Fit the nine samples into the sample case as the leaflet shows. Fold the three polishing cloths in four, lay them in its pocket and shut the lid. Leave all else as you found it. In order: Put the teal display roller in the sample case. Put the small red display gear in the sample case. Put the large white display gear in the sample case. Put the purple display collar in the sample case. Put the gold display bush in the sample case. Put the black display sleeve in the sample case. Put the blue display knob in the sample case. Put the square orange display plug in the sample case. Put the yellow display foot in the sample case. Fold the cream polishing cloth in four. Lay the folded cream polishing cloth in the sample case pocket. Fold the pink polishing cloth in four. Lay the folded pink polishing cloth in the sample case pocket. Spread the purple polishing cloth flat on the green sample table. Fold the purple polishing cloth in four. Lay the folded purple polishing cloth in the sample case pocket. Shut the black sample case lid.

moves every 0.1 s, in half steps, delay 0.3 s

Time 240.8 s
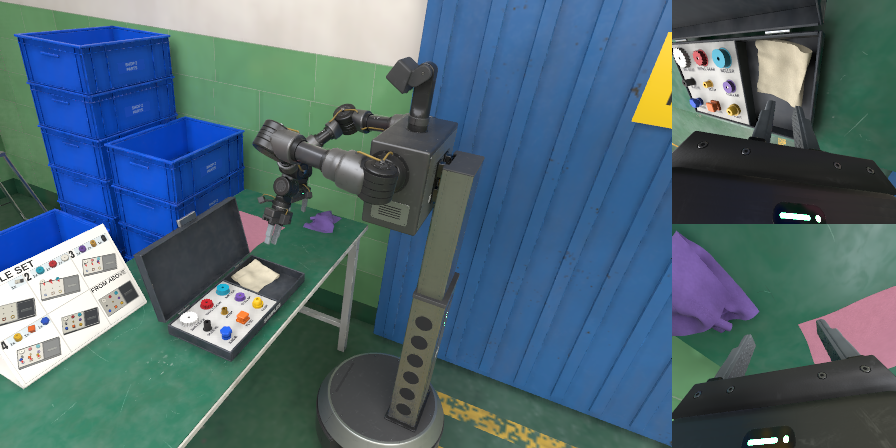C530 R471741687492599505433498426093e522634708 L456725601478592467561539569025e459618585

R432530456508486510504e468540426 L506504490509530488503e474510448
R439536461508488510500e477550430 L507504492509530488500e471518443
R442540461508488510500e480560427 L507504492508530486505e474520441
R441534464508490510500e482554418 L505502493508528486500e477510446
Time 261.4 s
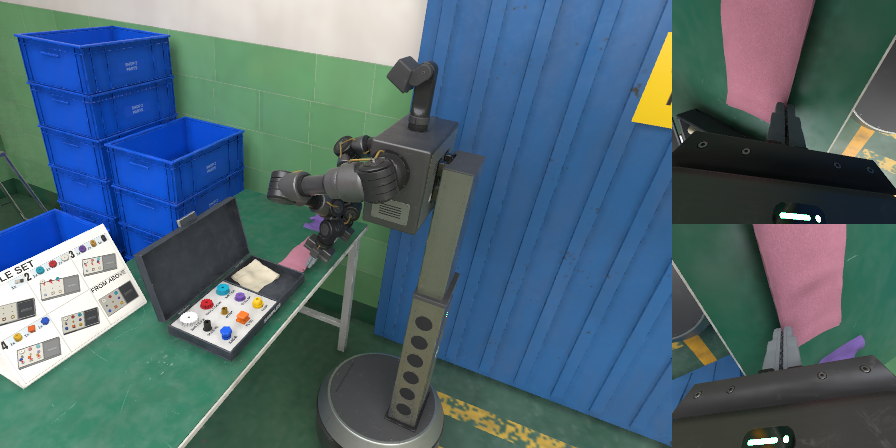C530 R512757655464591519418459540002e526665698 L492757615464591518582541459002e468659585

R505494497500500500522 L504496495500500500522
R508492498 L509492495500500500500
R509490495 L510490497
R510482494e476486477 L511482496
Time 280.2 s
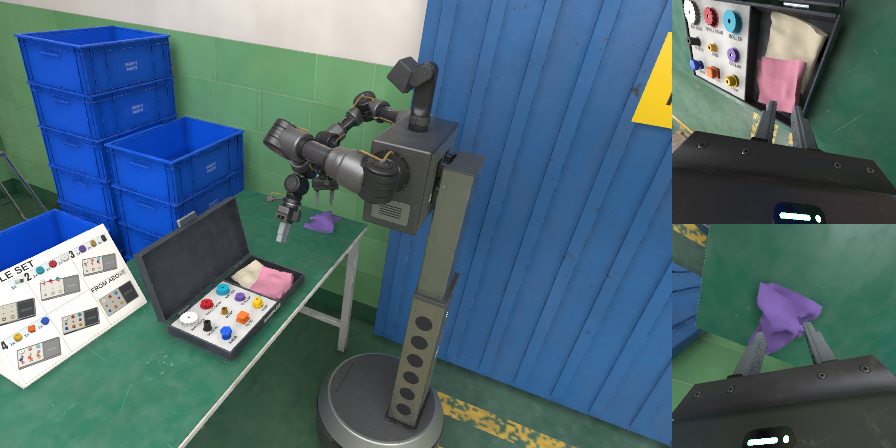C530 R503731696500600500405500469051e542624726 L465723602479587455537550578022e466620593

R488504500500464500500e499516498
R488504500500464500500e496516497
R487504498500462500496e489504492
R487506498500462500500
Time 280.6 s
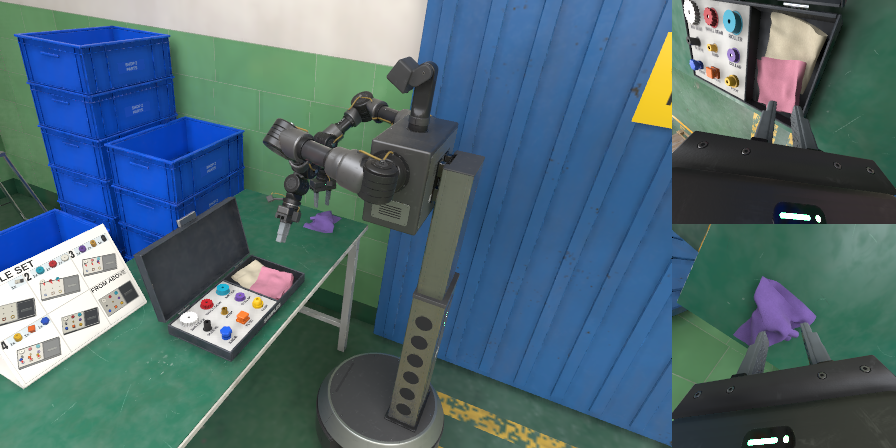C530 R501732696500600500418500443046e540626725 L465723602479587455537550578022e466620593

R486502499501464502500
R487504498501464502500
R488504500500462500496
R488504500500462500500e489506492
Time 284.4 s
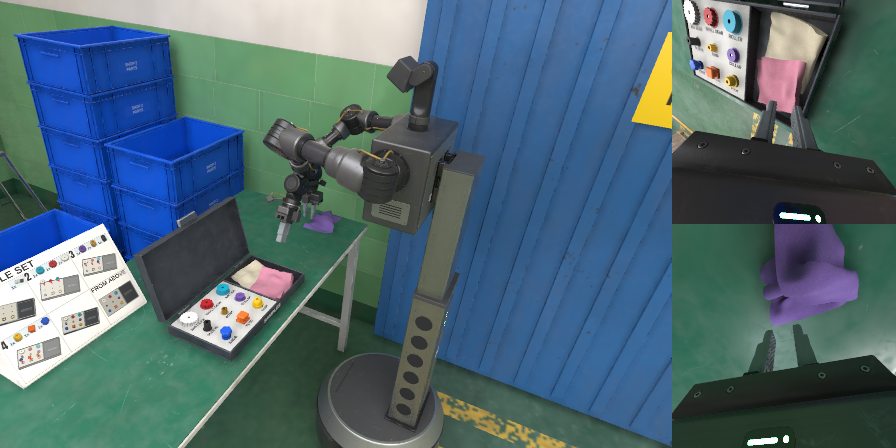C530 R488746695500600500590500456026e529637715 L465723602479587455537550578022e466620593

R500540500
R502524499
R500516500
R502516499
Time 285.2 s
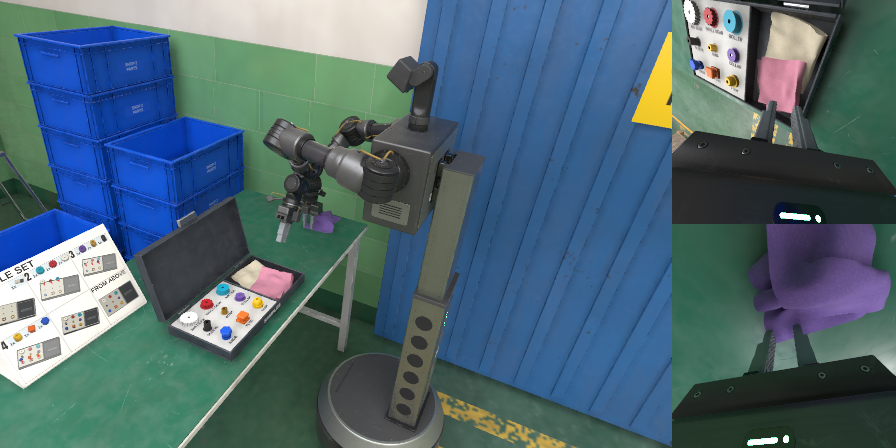C530 R488760694500600500590500456026e530648712 L465723602479587455537550579022e466620593

hold
R502504499500500500494
R503504498500500500490
R503504498500500500490
R504504500500500500496
R506504499
R506504499500500500497
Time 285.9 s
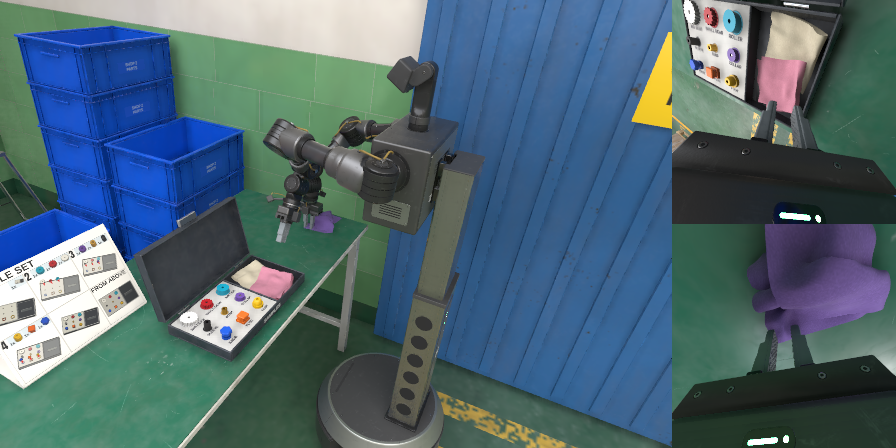C530 R488760694500600500590500456016e530648712 L465723602479587455537550579022e466620593

R505504497
R505504497500500500497
R507504496
R506504499500500500495
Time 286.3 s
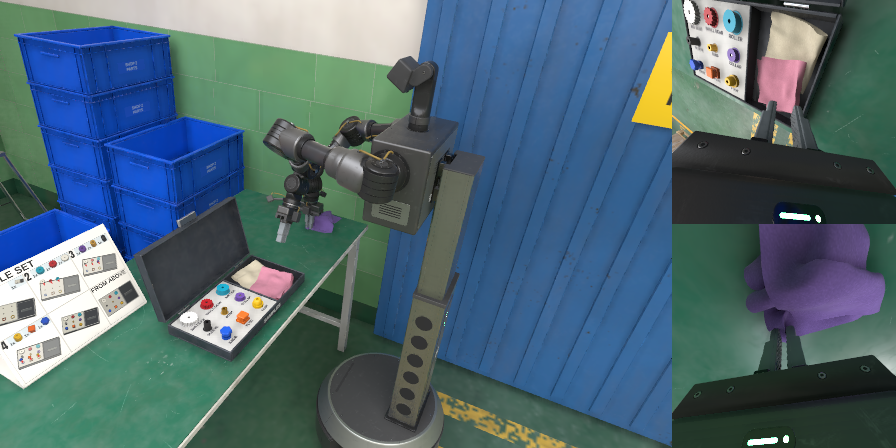C530 R489760694500600500590500456009e530648713 L465723602479587455537550579022e466620593

R506504499
R506504499
hold
R503504498
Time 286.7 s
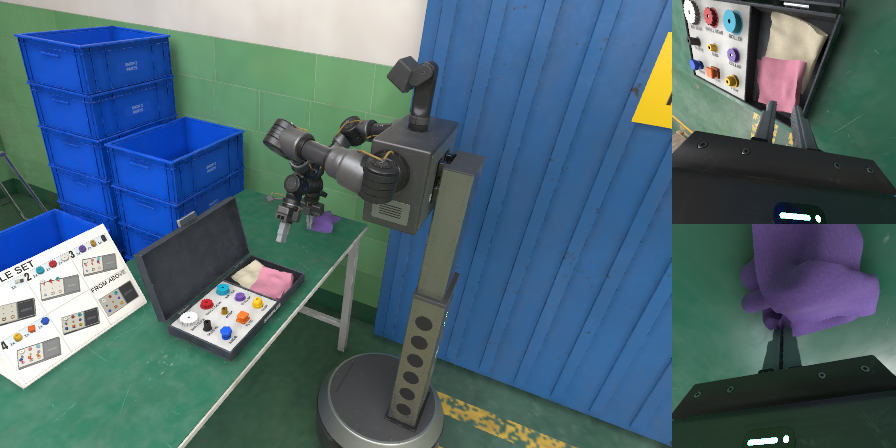C530 R490760694499600500590501456002e531648713 L465723602479587455537550579022e466620593

hold
hold
R501490497
R502476495
R499464494
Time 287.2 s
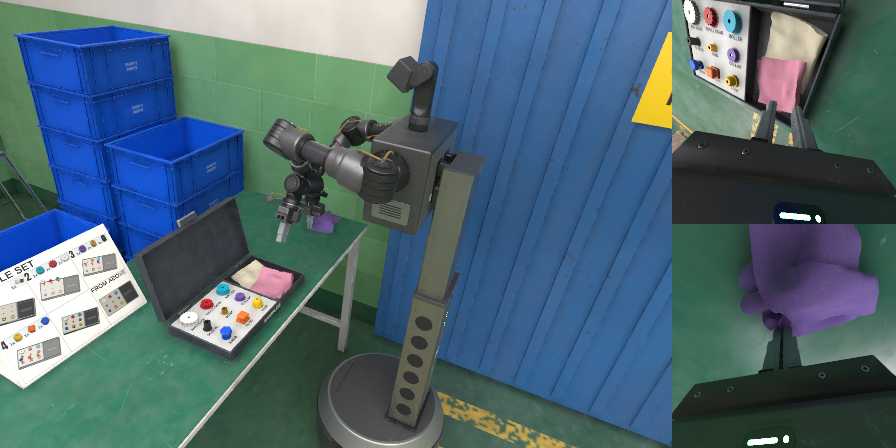C530 R490760693499600500590501456002e531648713 L465723602479587455537550579022e466620593

R501460493499500498500
R499462494
R499462494
R501464493
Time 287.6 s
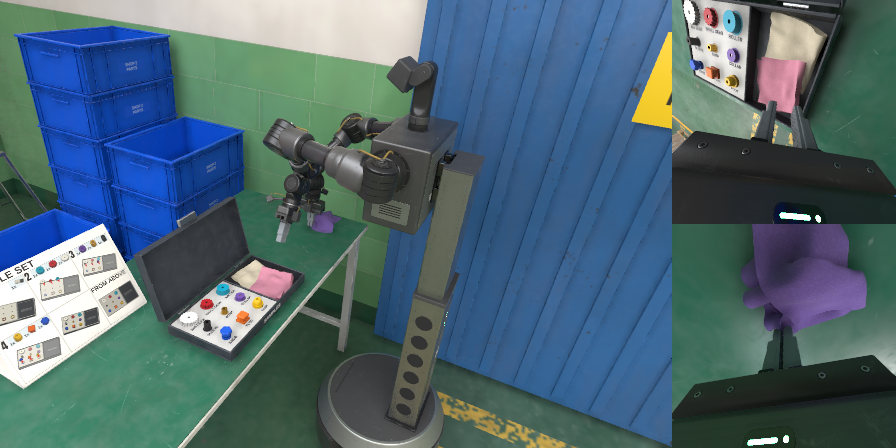C530 R491754692500600500590500456002e531644715 L465723602479587455537550578022e466620593

R499462494
R500454491499506498500
R501444490500512500500
R503438489500516500500
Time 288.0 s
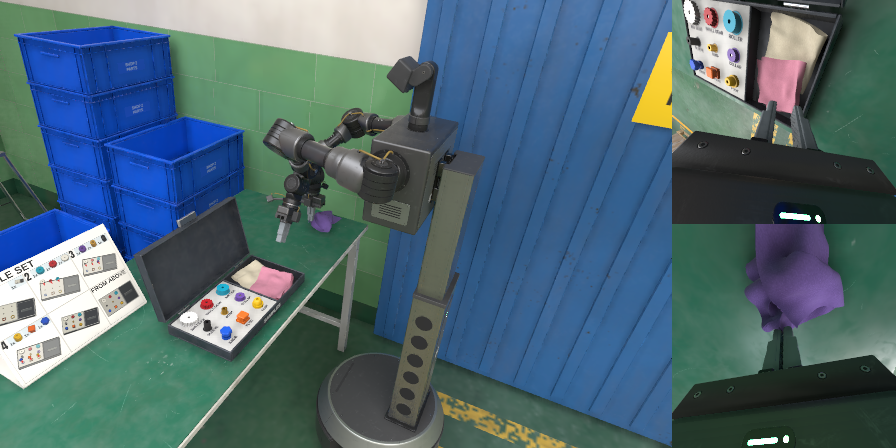C530 R490746691500600500590500456002e531639717 L465723602479587455537550578022e466620593

R505438488500518500500
R502438487499518498500
R503438489499516498500
R503438489500516500500
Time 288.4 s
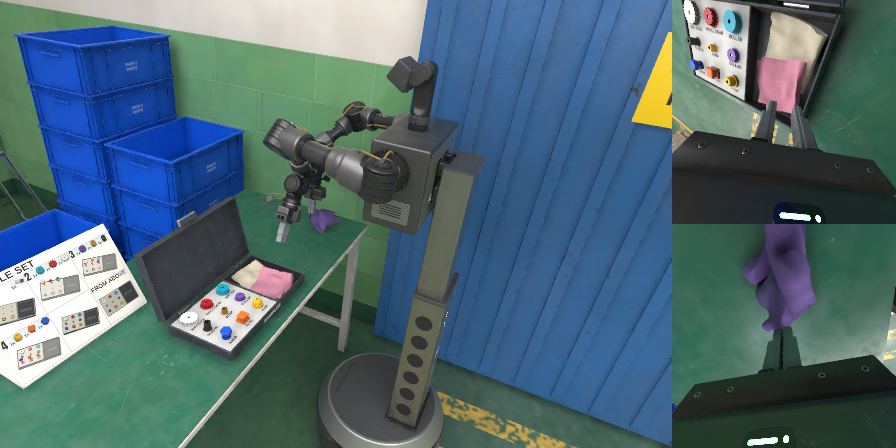C530 R491734689500600500585500447002e532632719 L465723602479587455537550578022e466620593

R505438488502516499500
R502440487500516500500
R502438487499516498500
R503438489499518498500
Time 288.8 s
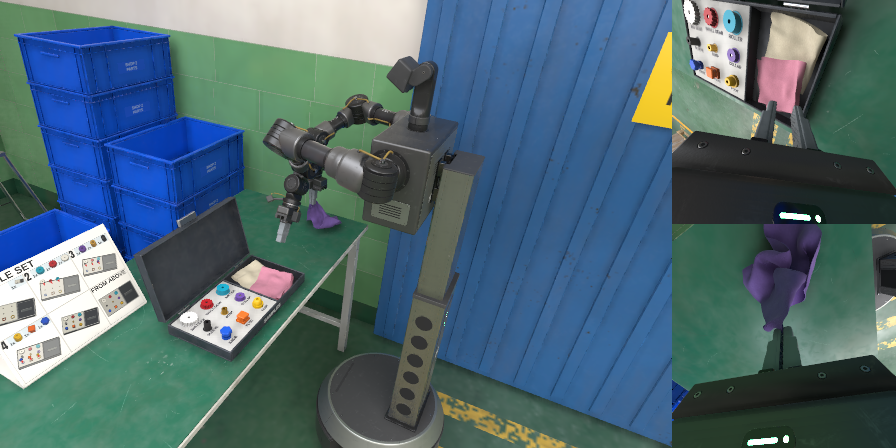C530 R491722687500600500578500437002e533624720 L465723602479587455537550578022e466620593

R500436488500518500500e500446496
R502430487500520500500e500430491
R500422488500522500500e500428488
R499414487499524498500e504422486
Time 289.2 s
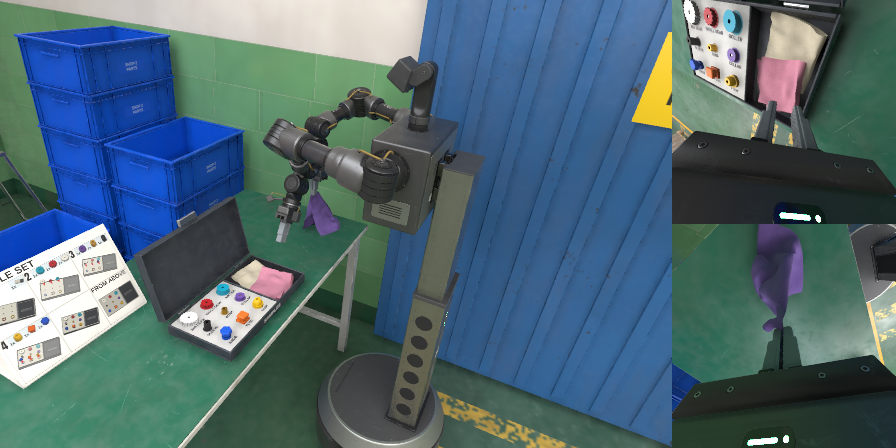C530 R492709685500600500570500428002e534616720 L465723602479587455537550578022e466620593

R499416487499524498500e507422484
R499416489500524500500
R499416489500526500500e512436484
R499414489500526500500e514428481
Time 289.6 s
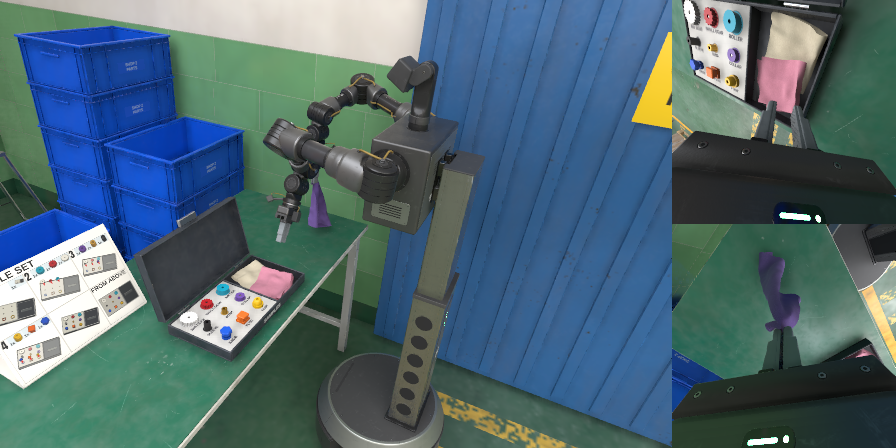C530 R492693682500600499558500418002e535600718 L465723602479587455537550578022e466620593

R500416488499524498500e513434479
R500416488499524498500e518434479
R500422488500524500500e518434474
R501450493e513452479
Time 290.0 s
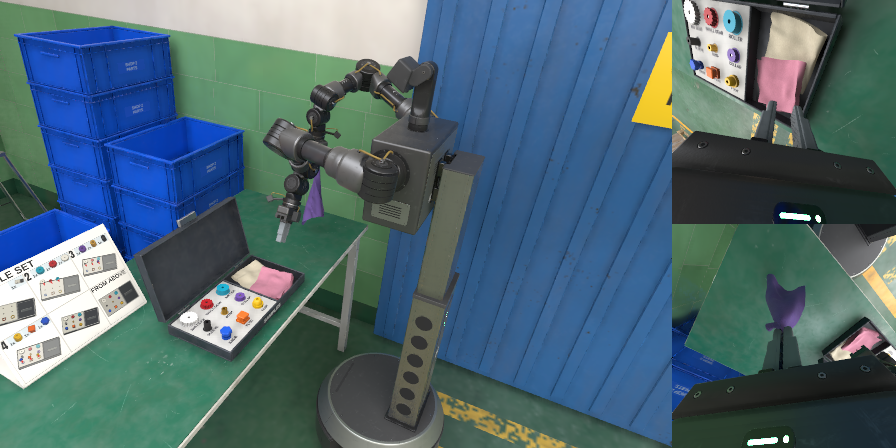C530 R492676680500600500542500409002e538587715 L465723602479587455537550578022e466620593

R500480496500506500500
R500500500
hold
hold
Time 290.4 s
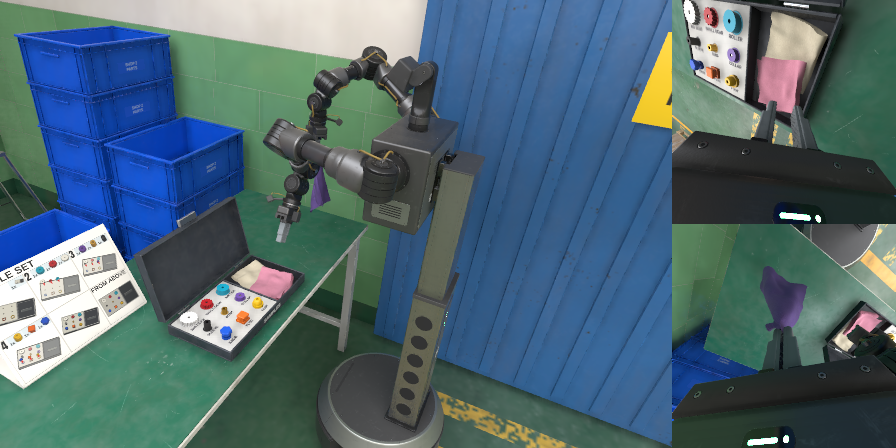C530 R492665678500600500532500405002e541577711 L465723602479587455537550579022e466620593

hold
hold
hold
hold
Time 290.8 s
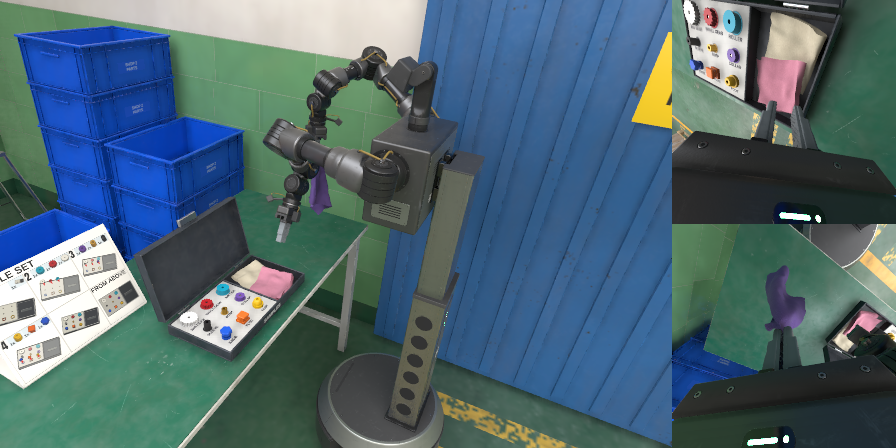C530 R491666679500600499532499405002e541577711 L465723602479587455537550578022e466620593

hold
hold
hold
hold
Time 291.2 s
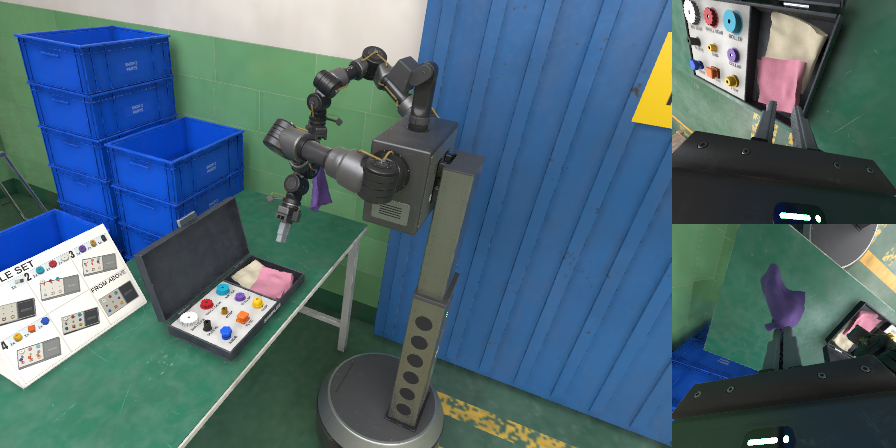C530 R491666678500600499532499405002e541578711 L465723602479587455537550578022e466620593

R500498500
hold
hold
hold
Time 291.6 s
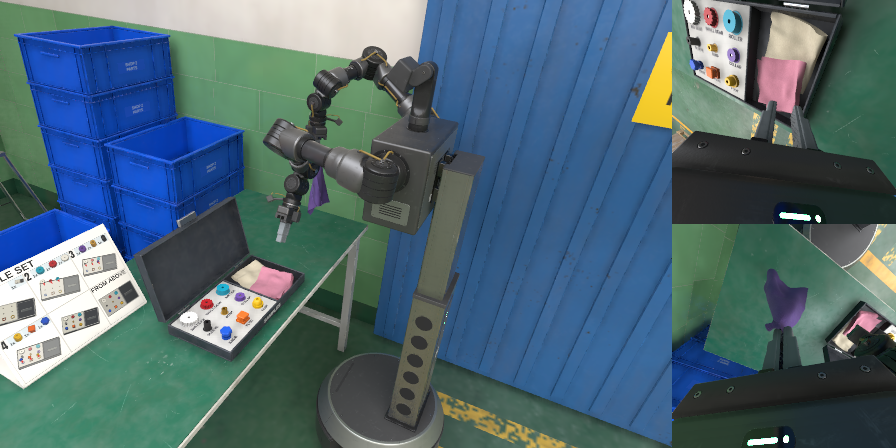C530 R491665678500600499532499405002e541578711 L465723602479587455537550578022e466620593

hold
hold
hold
hold
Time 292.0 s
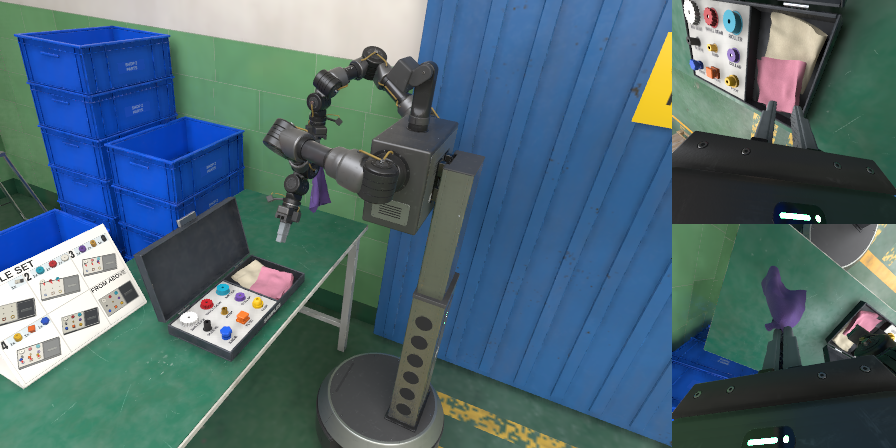C530 R491665679500600499532499405002e541577711 L465723602479587455537550578022e466620593

hold
hold
hold
hold
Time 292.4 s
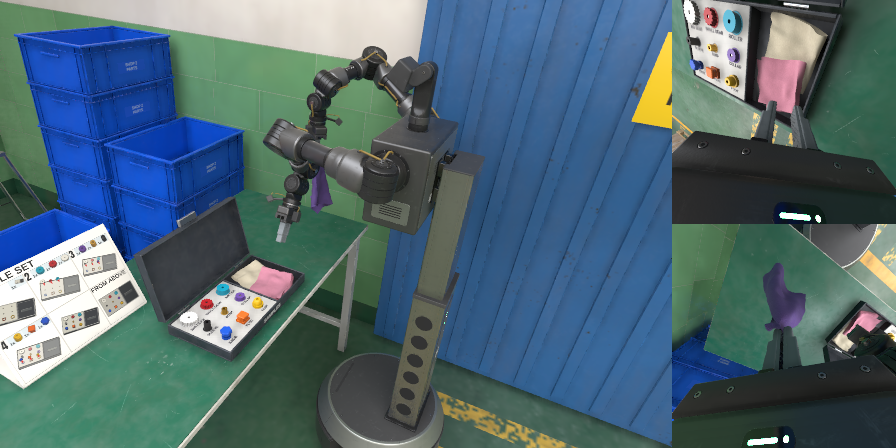C530 R491665679500600499532499405002e541577711 L465723602479587455537550578022e466620593

hold
hold
hold
hold
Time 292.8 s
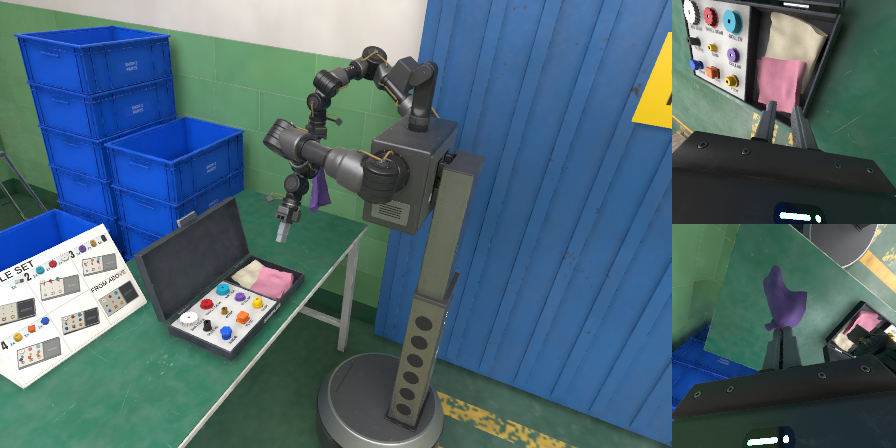C530 R491665679500600499532499405002e541577711 L465723602479587455537550578022e466620593

hold
hold
hold
hold
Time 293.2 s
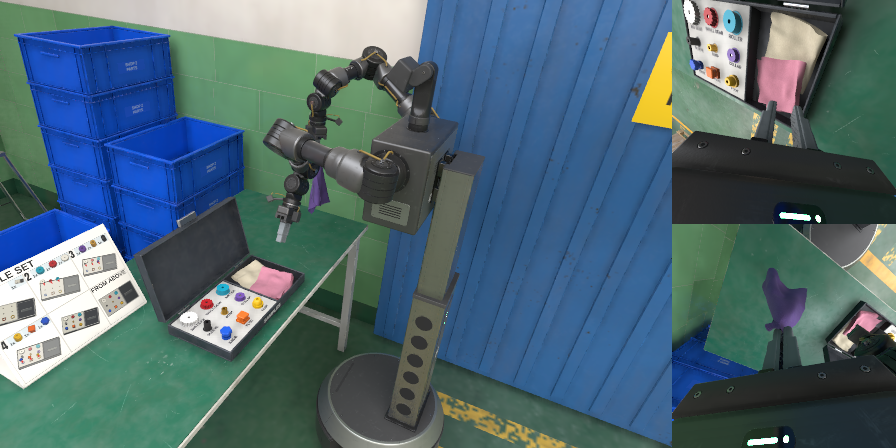C530 R491665679500600499532499405002e541577711 L465723602479587455537550578022e466620593

hold
hold
hold
hold
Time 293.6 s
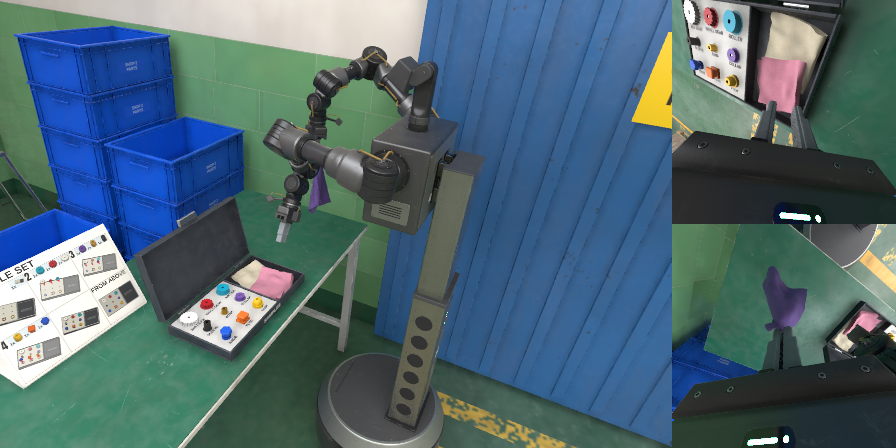C530 R491665679500600499532499405002e541577711 L465723602479587455537550578022e466620593

hold
hold
hold
hold
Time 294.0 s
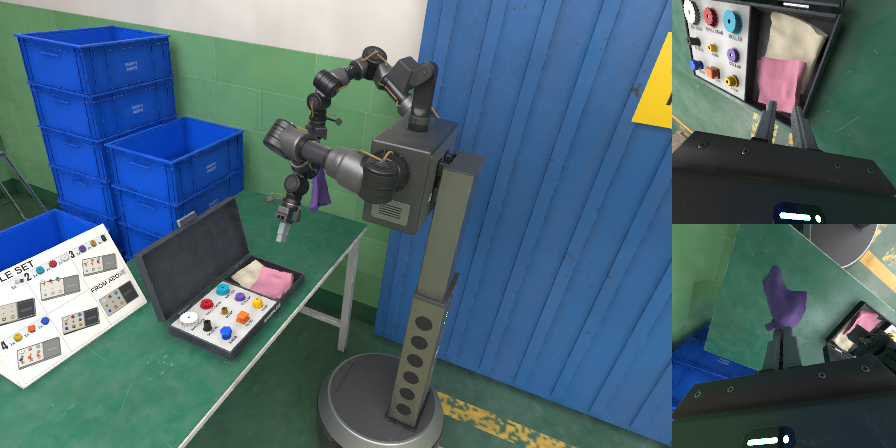C530 R491665679500600499532499405002e541577711 L465723602479587455537550578022e466620593

hold
hold
L509494511511510503500
L518490524521522504503
L525486532528528505500
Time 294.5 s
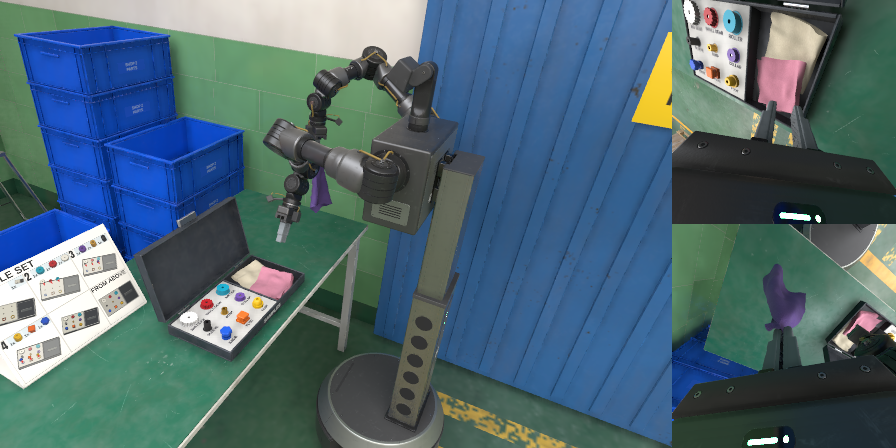C530 R491665679500600499532499405002e541577711 L465723602479587455537550578022e466620593

L526486534529526507500
L525486532529526507500
L525486532528526505500
L525486532528526505500
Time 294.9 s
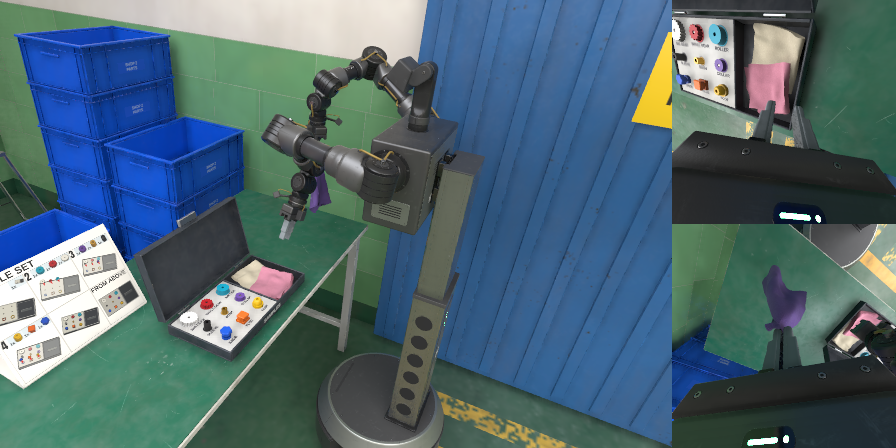C530 R491665678500600499532499405002e541577711 L469721607470592474548538579025e464615591

L525486532528526505500
L526484531529528507500
L526484531529528507503
L527484533528526505500
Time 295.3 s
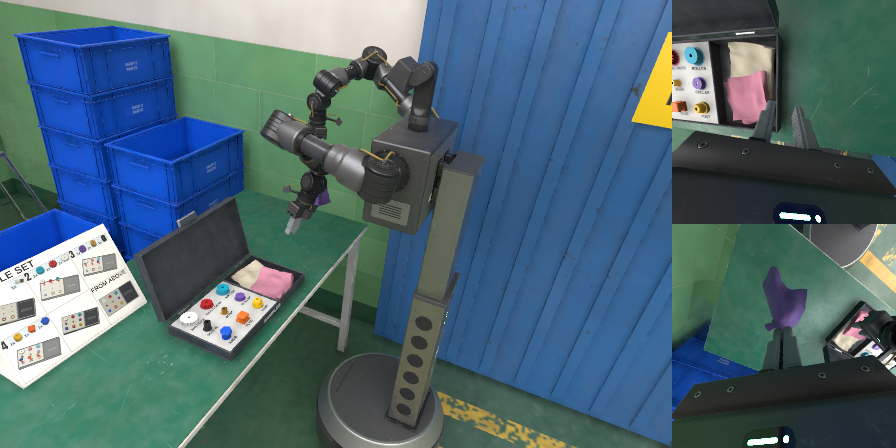C530 R491665679500600499532499405002e541577711 L474718614463593498561525575025e464611590

L526484534528526505500e500498500
L527482533528526505500e500498500
L528482530529526507500
L529482532529526507500e488528491
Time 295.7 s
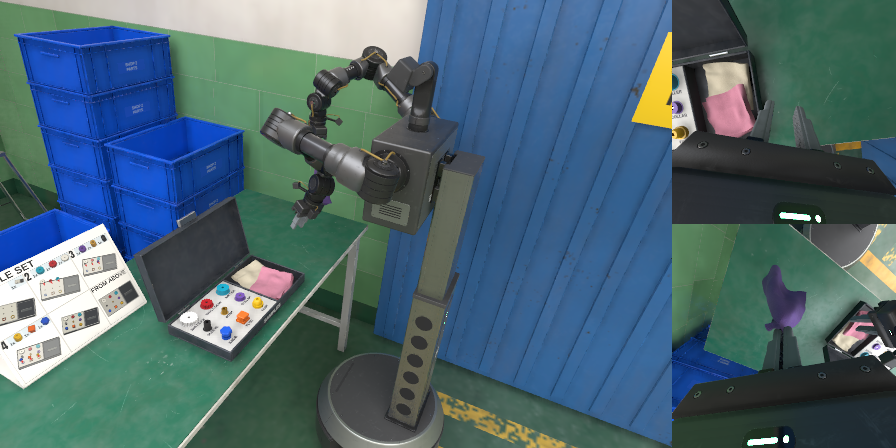C530 R491665679500600499532499405002e541577711 L479715621462589524573514566028e464610590

L530484534528528505500e474542473
L526488538528526505500e468552463
L523494542526526506500
L522496547525524504500
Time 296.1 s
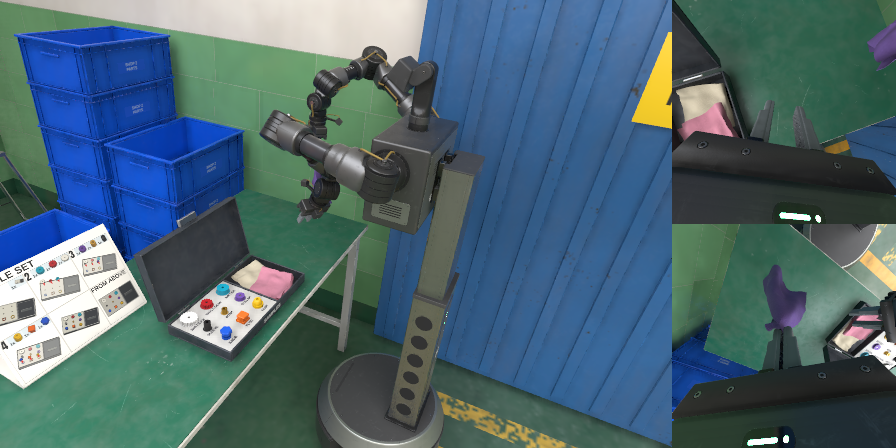C530 R492665679500600499532499405002e541577711 L485711627465581547584506554028e462614588

L524498546524522505500
L520498539523520503500
L519496535520518503500
L514492533520518503500
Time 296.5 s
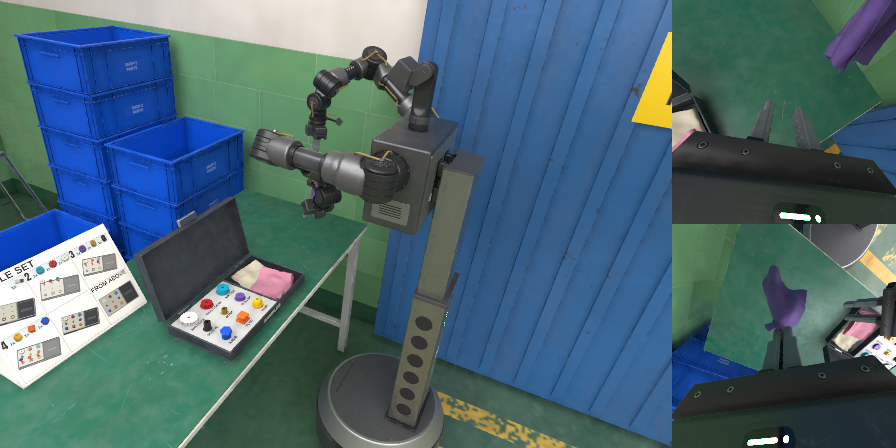C530 R491665679500600499532499405002e541577711 L489710635471572563591501541028e456624581

L519490538521520504500
L519492542524522505500
L520490548528524505500
L520490548528524505500
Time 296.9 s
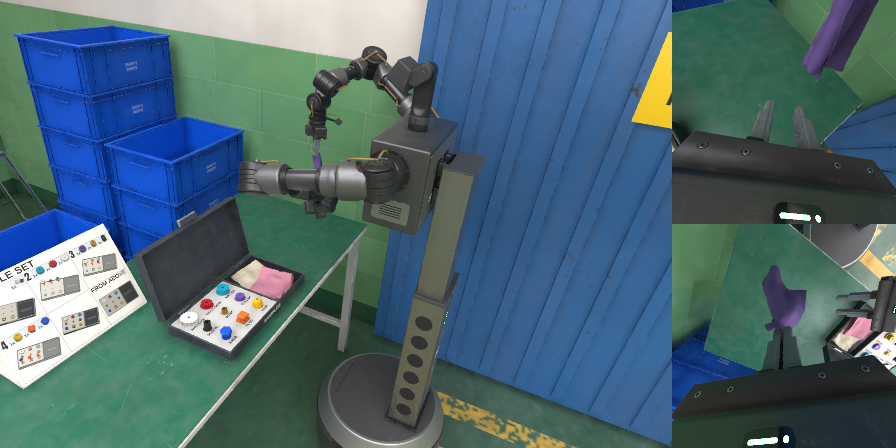C530 R491665678500600499532499405002e541577711 L493710643478561576596499528028e449646558

L522490547529524507500
L524492546528524505500e517538502
L518494533521518504500e512522505
hold
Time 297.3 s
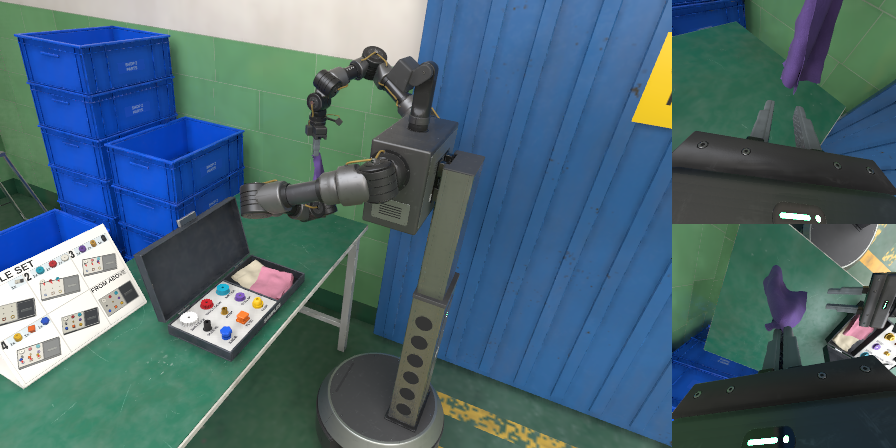C530 R491665679500600499532499405002e541577711 L497708652489546588599499513028e452659553

hold
hold
L500500500502500499500
hold
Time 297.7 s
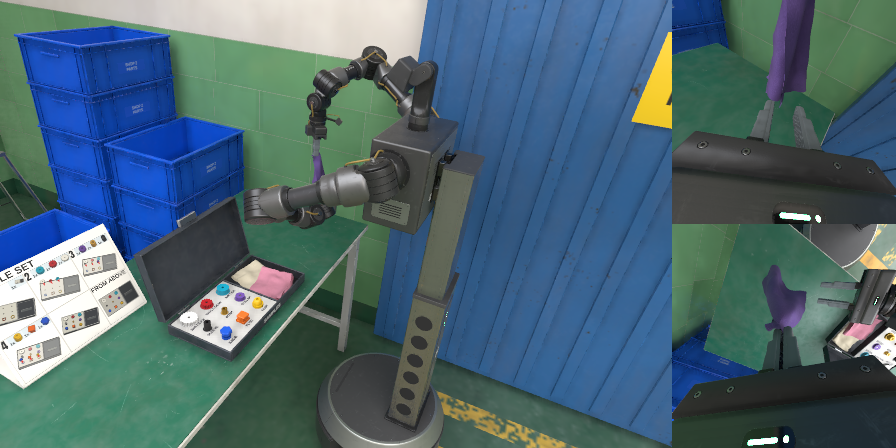C530 R491665679500600499532499405002e541577711 L500708657495538592600501505028e453661553

L500500500
hold
L505504509
L506510519
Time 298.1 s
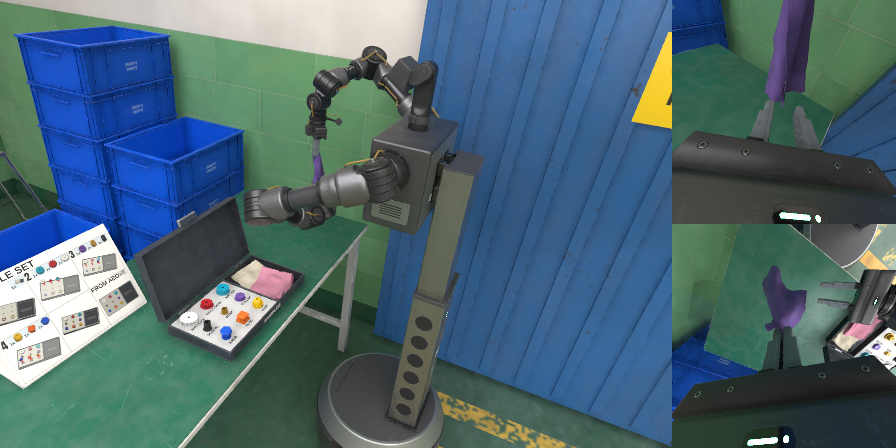C530 R491665678500600499532499405002e541577711 L499708657495537593600500505028e453662553

L508516527
L509516529
L507514528
L503510526
L499510523
